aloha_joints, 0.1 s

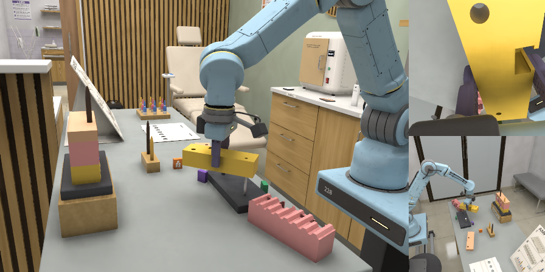R joints -12 32 -12 98 -8 59 22, 579 33 109, 0 0 -100, -66 -75 0, 50. Torso joints 503. Camera 832 620 360, -34 -89 -30, -94 35 3
[-0.207, 0.562, -0.204, 1.715, -0.135, 1.023, 0.391, 0.69, 0.503]

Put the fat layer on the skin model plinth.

[-0.256, 0.530, -0.319, 1.812, -0.045, 0.970, 0.706, 0.58, 0.503]
